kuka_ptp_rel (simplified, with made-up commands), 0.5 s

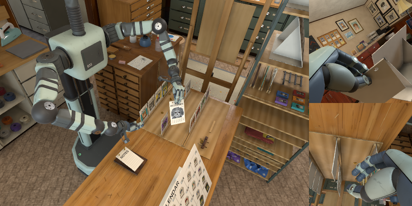R joints 90 46 51 101 -2 -17 101, 504 -61 190, 51 86 2, -37 24 -90, 14, tips 13 26 105, 20 53 105, 5 53 105, -8 34 55. L joints 111 30 15 88 -49 5 -53, 611 116 285, 32 -60 -74, -68 41 -62, 0, tips 12 -35 105, 20 -45 106, 4 -45 105, -9 -36 46. Torso joints 822. Base. Camera 915 -620 1048, -37 61 -71, 83 55 4

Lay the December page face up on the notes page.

R: PTP_REL {A1 0.61, A2 -10.53, A3 10.39, A4 7.59, A5 3.17, A6 23.24, A7 26.51}
R: GRIP(15.0)
L: PTP_REL {A1 -9.23, A2 2.11, A3 0.89, A4 -7.27, A5 -15.09, A6 -10.24, A7 -8.16}
